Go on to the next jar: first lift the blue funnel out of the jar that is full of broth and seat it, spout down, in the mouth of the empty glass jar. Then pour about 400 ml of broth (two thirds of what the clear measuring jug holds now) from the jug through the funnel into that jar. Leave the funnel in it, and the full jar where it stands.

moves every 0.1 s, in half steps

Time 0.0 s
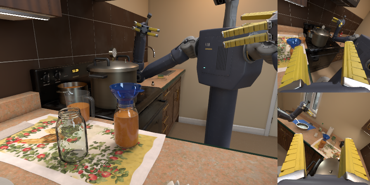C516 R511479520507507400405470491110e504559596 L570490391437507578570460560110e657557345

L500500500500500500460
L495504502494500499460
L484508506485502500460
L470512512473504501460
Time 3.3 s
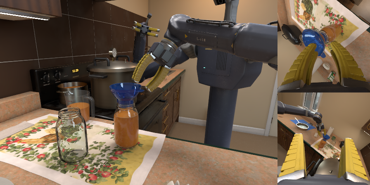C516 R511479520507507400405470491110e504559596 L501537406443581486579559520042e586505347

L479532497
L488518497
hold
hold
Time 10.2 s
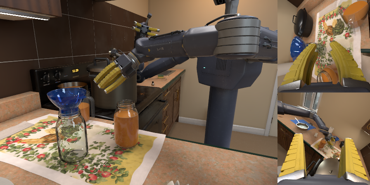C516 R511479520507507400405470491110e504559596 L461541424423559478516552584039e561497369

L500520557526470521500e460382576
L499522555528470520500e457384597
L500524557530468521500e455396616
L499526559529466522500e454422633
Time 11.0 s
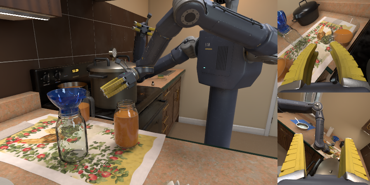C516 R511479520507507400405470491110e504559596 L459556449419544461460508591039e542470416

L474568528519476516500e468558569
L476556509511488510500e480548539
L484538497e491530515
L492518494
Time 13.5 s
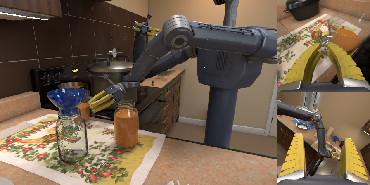C516 R511479520507507400405470491110e504559596 L443571447420542458454500589012e536490425

L500500500
L502494501
L502484501
L502472501
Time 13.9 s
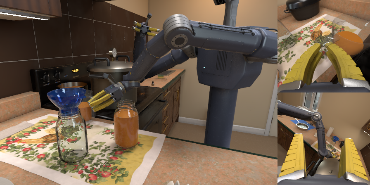C516 R511479520507507400405470491110e504559596 L443570447420543458454500589009e536489425

L502464501
L502458501
L504454502
L501454503
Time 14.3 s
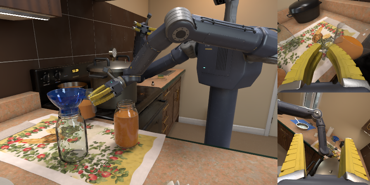C516 R511479520507507400405470491110e504559596 L443563447420543458454502589009e537483424

L501462503e506470496
L500472500e505478498
L502478501e504486495
L502486501505500504500e503494495
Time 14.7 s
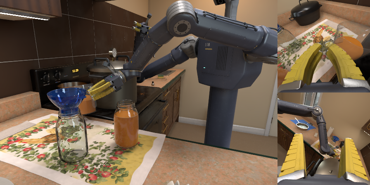C516 R511479520507507400405470491110e504559596 L444557447420543458454502589009e538478424

hold
L500496500505500504500
hold
L500494500505500504500
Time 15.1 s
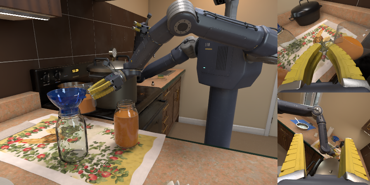C516 R511479520507507400405470491110e504559596 L444556447420543458454501589009e538477424

L504486497
L506474492503498504500
L511458485503496504500
L515444483502494501500
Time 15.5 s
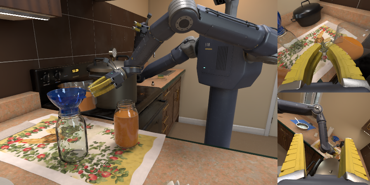C516 R511479520507507400405470491110e504559596 L445552446420543457453500588009e540474422

L517428477502494501500
L520416472502492501500e527432489
L525408465502490501500e534426489
L528406463500488500500e535428486
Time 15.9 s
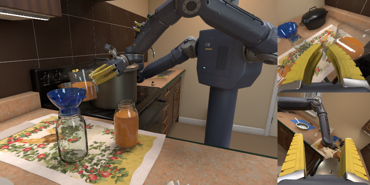C516 R511479520507507400405470491110e504559596 L449535440424544452448503585009e546459420

L533410453500486500500
L537414449501484498500
L541420440501482498500
L546428435499482497500
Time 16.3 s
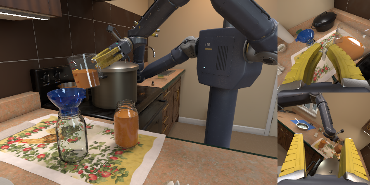C516 R511479520507507400405470491110e504559596 L457517429431545444439506579009e554446415

L549436428499480497500
L553444425499478497500
L554452422499478497500
L555458420497476496500
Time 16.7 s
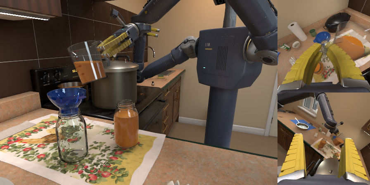C516 R511479520507507400405470491110e504559596 L468506413442547433429511570009e564436409

L554462417498476495500e536466488
L552468416498476495500e534470489
L552476416497476492500e526480486
L551486418496476489500e520488485
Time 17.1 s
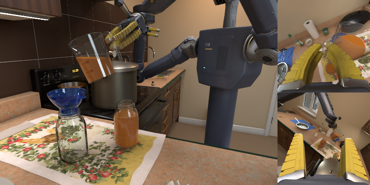C516 R511479520507507400405470491110e504559596 L480499395458548423419518556009e572429406

L544500424496476489500e508502482
L537510431496480489500e497518472
L526520444496484489500e490524473
L518522457497486492500e486528478
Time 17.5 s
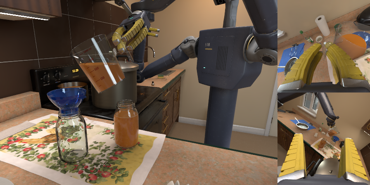C516 R511479520507507400405470491110e504559596 L488502381475550417414529543009e573431400

L510518474498490495500e486524482
L506510483499496497500e491518487
L503504493e495510491
L503498499498500504500e497506496
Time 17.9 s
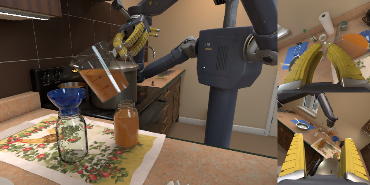C516 R511479520507507400405470491110e504559596 L490505376481549415414533538009e571435398

Le498502499
hold
hold
hold
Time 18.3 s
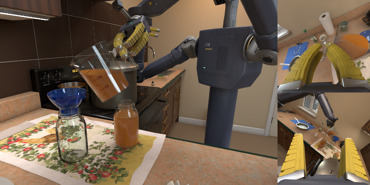C516 R511479520507507400405470491110e504559596 L490505376481549415414533538009e571435397

hold
hold
hold
hold
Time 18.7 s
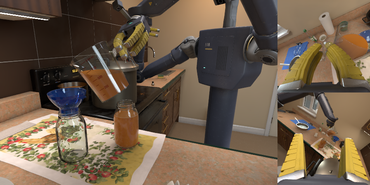C516 R511479520507507400405470491110e504559596 L490505376481549415414533538009e571435398

hold
hold
hold
hold
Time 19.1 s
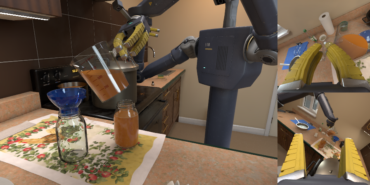C516 R511479520507507400405470491110e504559596 L490505376481549415414533538009e571435398

hold
L499494497499506493500
L499490493499510484500
L495486496500508482500
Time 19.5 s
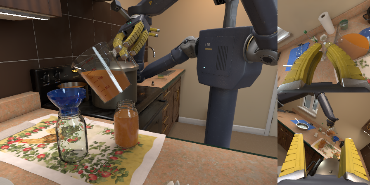C516 R511479520507507400405470491110e504559596 L490504376482550415418540541009e571435398

L491486500499502484500e489506508
L489488504496500485500e482512511
L490492502495498487500e481514513
L492492503497498488500e481512513
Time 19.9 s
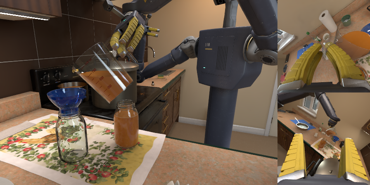C516 R511479520507507400405470491110e504559596 L488503376488550414424552540008e568436400

L492492503499500488500e483512512
L492492503497500492500e487510509
L495492502496500494500e488512507
L495494502497500492500e489508510
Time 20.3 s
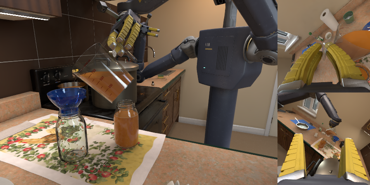C516 R511479520507507400405470491110e504559596 L486501376494549413429559539008e565439402

L496494500497498492500e489506515
L495492502497498492500e487508514
L495492502497500492500e489508510
L495492502496500494500e489510508
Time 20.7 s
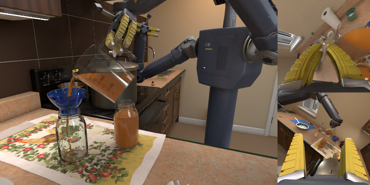C516 R511479520507507400405470491110e504559596 L485501376498548412434566537008e562440405

L495494502496498494500e488510507
L495494502499498493500
L495494502497500492500
L493490501497500492500
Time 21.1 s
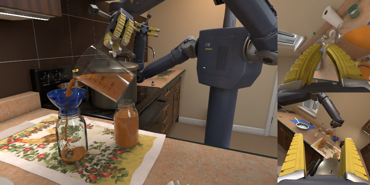C516 R511479520507507400405470491110e504559596 L484500376502546411438571535008e560442407

L492490503497500492500e488512512
L492490503497498492500e488514507
L492492503497500492500e486514511
L490492502497500492500e486512516
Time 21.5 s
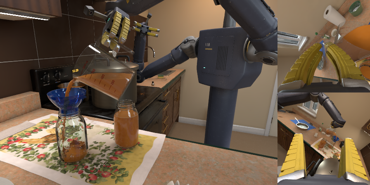C516 R511479520507507400405470491110e504559596 L482498377507544410444576533008e557445410

L491492500497500492500
L490494502497500492500
L492492503496500494500e486514516
L495494502497498496500e490512507
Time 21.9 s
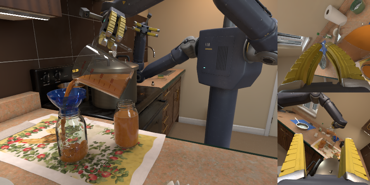C516 R511479520507507400405470491110e504559596 L480497377510541410449580531008e554447413

hold
hold
hold
hold
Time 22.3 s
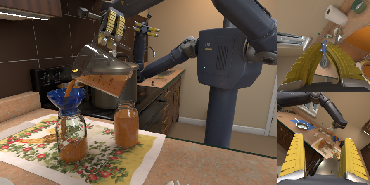C516 R511479520507507400405470491110e504559596 L480497377511541409449580530008e554448413

hold
hold
hold
hold
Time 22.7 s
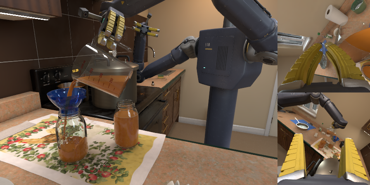C516 R511479520507507400405470491110e504559596 L480497377511541409449580530008e554448413

hold
hold
hold
hold
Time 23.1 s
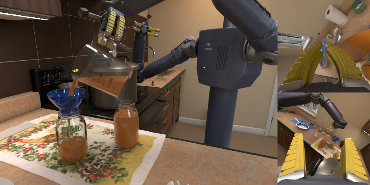C516 R511479520507507400405470491110e504559596 L480497377511541409449580530008e554448413

hold
hold
hold
L499500502498500499500
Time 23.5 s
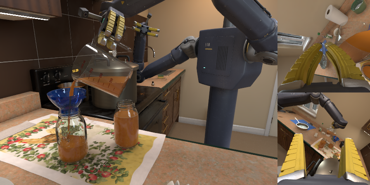C516 R511479520507507400405470491110e504559596 L480497377511541409449580530007e554448413

L499500502496500498500
L496498503495500496500
L494496504496500494500
L491494505497498492500e486516511
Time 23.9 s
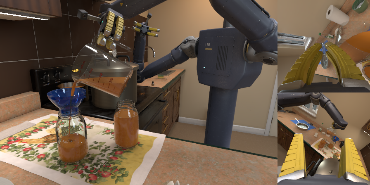C516 R511479520507507400405470491110e504559596 L479497377512538408452583528007e552449416

L491494505495498491500e486520511
L492494503494500493500
L492492503496500494500
L493494501499500493500
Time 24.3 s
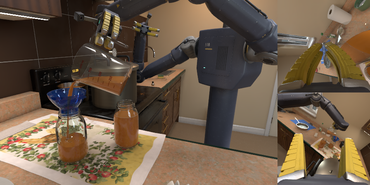C516 R511479520507507400405470491110e504559596 L477496378515535407456586525007e550452418

L493496501499500493500
hold
hold
hold
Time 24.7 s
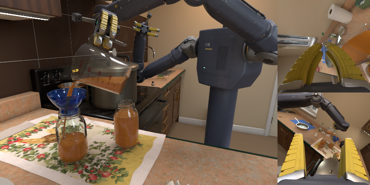C516 R511479520507507400405470491110e504559596 L476496378516534407459588525007e549453420

hold
L500498500501500498500
hold
L504502500500500504500
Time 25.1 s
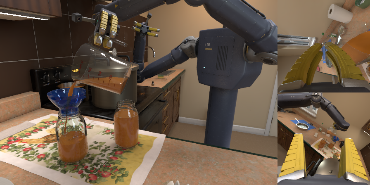C516 R511479520507507400405470491110e504559596 L476496378517534407460588525007e549453420

L509504500500500509500
L514506498501500512500
L519510498504500515500
L523512498504500520500e522476471
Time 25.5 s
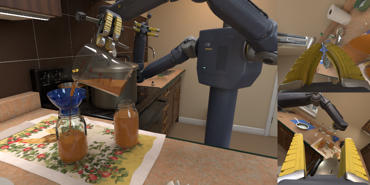C516 R511479520507507400405470491110e504559596 L479497377513536408452584526007e552450415

L526510497503498521500
L525512498504498524500
L521514499505500527500
L519512498504500529500
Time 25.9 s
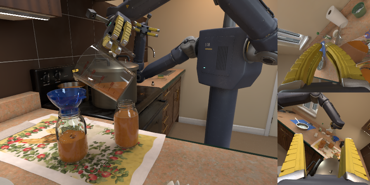C516 R511479520507507400405470491110e504559596 L484500377506540408438573528007e557446408

L518510500504498529500
L516508499503498526500
L514506498503500521500
L507502499503500512500
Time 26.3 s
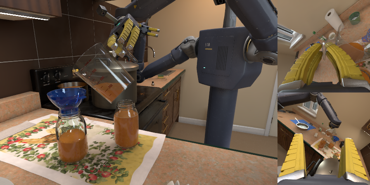C516 R511479520507507400405470491110e504559596 L487502377499542409425560529007e562444400

hold
hold
L500498500499500502500
L502498501
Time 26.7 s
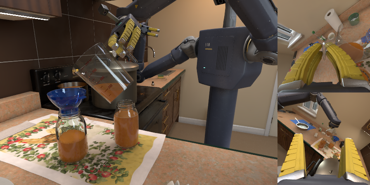C516 R511479520507507400405470491110e504559596 L488502376498543410424558529007e562444399

hold
hold
hold
L498490508501504507500
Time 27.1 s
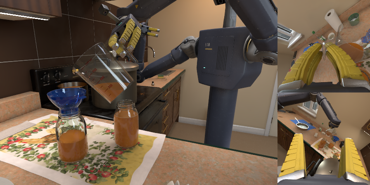C516 R511479520507507400405470491110e504559596 L488502376498543410424558529007e562444399

L496482518504506515500
L493472530509510524500
L488468541511514527500
L480470552511516529500
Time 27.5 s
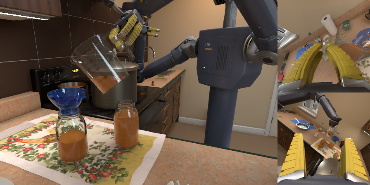C516 R511479520507507400405470491110e504559596 L486498382485546412419544537008e566442395

L470478559511518529500
L459490569511522527500
L449500576511524527500e489510504
L440512580512524526500e482510520
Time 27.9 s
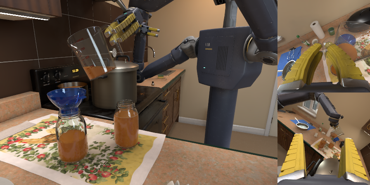C516 R511479520507507400405470491110e504559596 L478495396463547420418524552008e566442395

L434524584512526521500e472516527
L432532583509526518500e468528522
L434536580509526518500e468528527
L437544574509524518500e465534523
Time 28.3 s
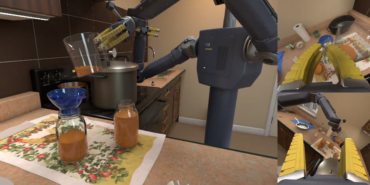C516 R511479520507507400405470491110e504559596 L464501414443546432427509567008e559447401

L440554571508522517500e464538525
L446568563507520514500e463542527
L452574555507518512500e465550519
L461582546507516510500
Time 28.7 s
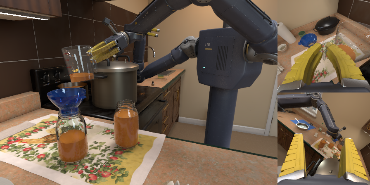C516 R511479520507507400405470491110e504559596 L452514428430543443436499577008e551456407

L468588536506512507500
L474594528504510506500
L478596523505508504500
L479598521505508504500
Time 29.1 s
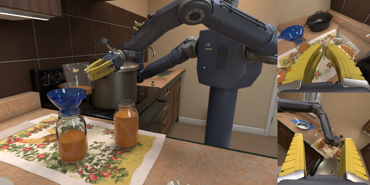C516 R511479520507507400405470491110e504559596 L446534434424541449442494582008e544471409

L479596521505508504500e475562519
L482598520505508504500e477548536
L482594520505506504500e478542543
L483590518503506504500e481542542
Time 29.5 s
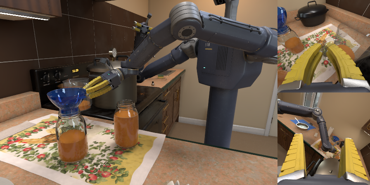C516 R511479520507507400405470491110e504559596 L441554439421540454447490584008e539483415

L486580516504506502500e484540539
L494560508500504500500e490532526
L499542502498502499500e493524515
L500530500498502499500e497518507
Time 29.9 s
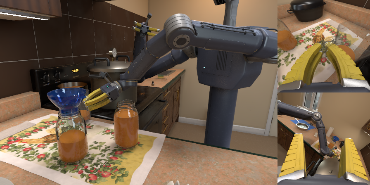C516 R511479520507507400405470491110e504559596 L439568441419540457449491586008e536490422

L500524500499502497500e497514505
L502514501499502497500
L502506501
hold
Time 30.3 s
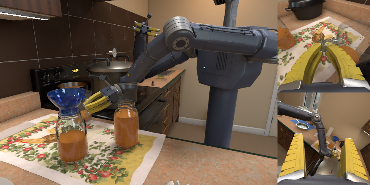C516 R511479520507507400405470491110e504559596 L439571441419541457450492586007e536492422

L500502500
L500502500498500499531
L500504500498502499500
L501506498497502496500
